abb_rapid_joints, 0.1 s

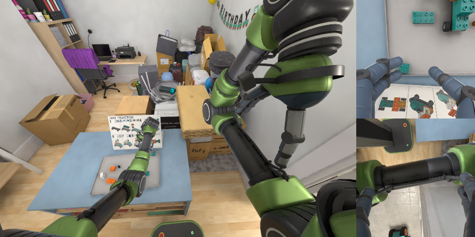R joints -5 79 127 -3 115 2, 276 -199 1501, 0 0 -100, 100 0 0, 126, tips 0 -75 146, 12 74 147, -12 74 147. L joints -10 31 67 -41 -111 -98, 602 192 930, -22 1 -98, 5 100 0, 40, tips 0 29 145, 12 -28 147, -12 -28 146. Torso joints 694. Base. Camera 117 -7 1703, 71 -6 -70, -8 -100 0
T_ROB_R: MoveAbsJ [-4.8,78.8,126.6,-3.4,114.7,2.3], vmax, fine, tool0;
T_ROB_R: g_MoveTo 126.1;
T_ROB_R: Set_thumb [0.0,-74.8,145.6];
T_ROB_R: Set_index [11.5,73.6,146.7];
T_ROB_R: Set_middle [-11.5,73.6,146.7];
T_ROB_L: MoveAbsJ [-10.2,31.5,67.3,-41.3,-111.0,-98.0], vmax, fine, tool0;
T_ROB_L: g_MoveTo 39.7;
T_ROB_L: Set_thumb [0.0,28.9,145.1];
T_ROB_L: Set_index [11.5,-27.7,146.6];
T_ROB_L: Set_middle [-11.5,-28.0,146.4];
Set_torso [693.6];
Set_base [0.0,0.0,0.0];

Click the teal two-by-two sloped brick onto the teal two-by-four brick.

T_ROB_R: MoveAbsJ [-4.8,78.9,126.7,-3.4,114.5,2.3], vmax, fine, tool0;
T_ROB_L: MoveAbsJ [-12.5,38.1,56.0,-40.0,-107.2,-94.1], vmax, fine, tool0;
T_ROB_L: Set_thumb [0.0,29.1,145.1];
T_ROB_L: Set_index [11.5,-27.8,146.5];
T_ROB_L: Set_middle [-11.5,-27.6,146.4];
Set_base [0.0,-0.1,0.0];
